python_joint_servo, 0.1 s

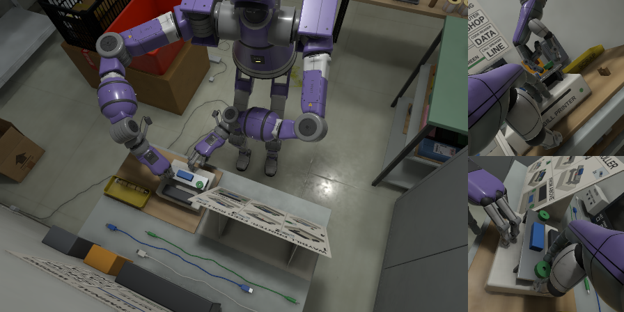R joints 108 62 -95 92 110 -48 -42, 527 -243 108, -1 -1 -100, 49 87 -1, 19, tips 15 23 124, 15 70 125, 6 44 72, -10 41 65. L joints 88 12 -109 108 -16 -71 97, 447 -152 52, 45 -26 -85, -73 43 -52, 60, tips 15 -10 124, 24 -85 125, 6 -85 125, -10 -40 66. Torso joints 432. Base. Camera 887 151 1086, -43 -15 -89, -22 97 -6
right.servo_j([1.877, 1.086, -1.661, 1.599, 1.919, -0.841, -0.732])
right.gripper.move(0.019)
right.move_thumb(0.015, 0.023, 0.124)
right.move_index(0.015, 0.070, 0.125)
right.move_middle(0.006, 0.044, 0.072)
right.move_ring(-0.010, 0.041, 0.065)
left.servo_j([1.543, 0.213, -1.905, 1.887, -0.273, -1.235, 1.685])
left.gripper.move(0.060)
left.move_thumb(0.015, -0.010, 0.124)
left.move_index(0.024, -0.085, 0.125)
left.move_middle(0.006, -0.085, 0.125)
left.move_ring(-0.010, -0.040, 0.066)
torso.move(0.432)
base.move(0.000, 0.000, 0.000)

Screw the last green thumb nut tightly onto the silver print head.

right.servo_j([1.824, 0.956, -1.559, 1.356, 2.109, -1.159, -1.272])
right.move_middle(0.006, 0.044, 0.074)
left.servo_j([1.544, 0.214, -1.905, 1.887, -0.273, -1.234, 1.686])
